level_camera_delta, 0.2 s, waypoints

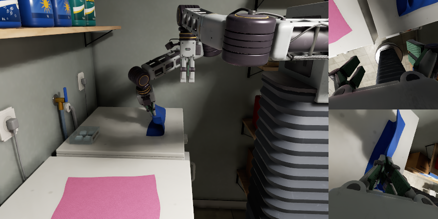R -61 408 1183, 21 84 50, 97 -25 2, 2. L 87 202 957, 0 100 0, 6 0 100, 112. Camera 1358, 0 32 95, 100 0 0

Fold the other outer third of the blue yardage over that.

R483525505491502499498 L500500500500500500500
